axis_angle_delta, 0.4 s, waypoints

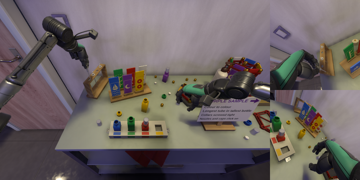R 424 -227 967, 1 -1 -100, 87 49 0, 38, tips 15 20 125, 24 73 126, 6 74 125, -10 41 66, -21 39 59. L 603 255 1064, 1 0 -100, -97 -24 -1, 5, tips 15 -37 125, 24 -58 126, 6 -56 124, -10 -42 56, -22 -42 51. Base. Head 0 40. Camera 114 0 1362, 72 0 -70, 0 -100 0

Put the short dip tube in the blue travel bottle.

right position: 0.0 0.0 0.0; gripper: 3.8; thumb: 0.0 0.0 0.0; index: 0.0 0.0 0.0; middle: 0.0 0.1 0.0; ring: 0.0 0.0 -0.1; little: 0.1 0.0 0.0
left position: -5.1 -3.8 -1.0; rotation: 0.00 0.02 -1.00 17.0; gripper: 0.0; thumb: 0.2 -1.0 -0.3; index: -0.1 0.7 -0.3; middle: 0.0 0.2 0.0; ring: -0.1 -0.1 -0.1; little: 0.0 0.0 0.0
